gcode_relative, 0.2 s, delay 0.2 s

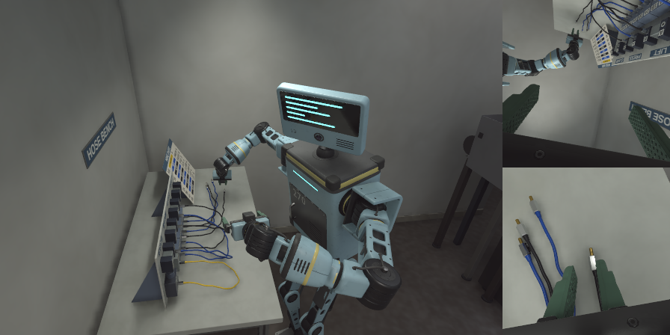R 212 -685 79, -19 -46 -87, -92 39 -1, 24. L 437 106 451, -15 -93 -33, 99 -15 0, 110. Base. Camera 761 833 1085, -39 -78 -49, -90 44 1

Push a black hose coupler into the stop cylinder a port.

T1 G91 G1 X-0.4 Y-0.8 Z-0.3 A0.1 B0.1 C-0.1 S24.5
